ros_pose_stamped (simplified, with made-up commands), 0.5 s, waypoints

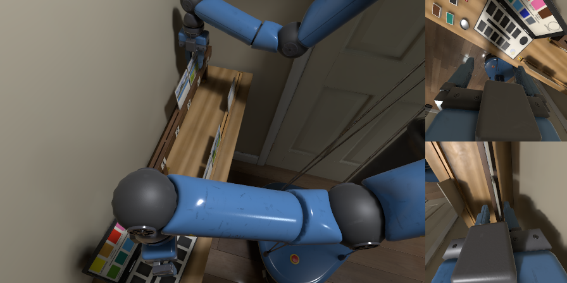R 524 -455 179, 0 0 -100, 94 -35 0, 34. L 610 188 252, 0 0 -100, 0 -100 0, 94. Base. Camera 547 301 758, -8 -56 -82, -99 10 3
right_pose: {position: {x: 0.5245, y: -0.4547, z: 0.1791}, orientation: {x: 0.820, y: 0.572, z: 0.000, w: 0.003}}
right_gripper: {position: 0.0335}
left_pose: {position: {x: 0.6102, y: 0.1877, z: 0.2517}, orientation: {x: -1.000, y: 0.000, z: 0.000, w: 0.000}}
left_gripper: {position: 0.0940}
base: {forward: 0.0000, left: 0.0000, turn_left: 0.000}

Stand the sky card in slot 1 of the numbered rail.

right_pose: {position: {x: 0.5004, y: -0.4451, z: 0.2287}, orientation: {x: 0.817, y: 0.574, z: 0.029, w: 0.038}}
left_pose: {position: {x: 0.6099, y: 0.1878, z: 0.2516}, orientation: {x: -1.000, y: 0.000, z: 0.000, w: 0.000}}
base: {forward: 0.0001, left: 0.0005, turn_left: 0.001}
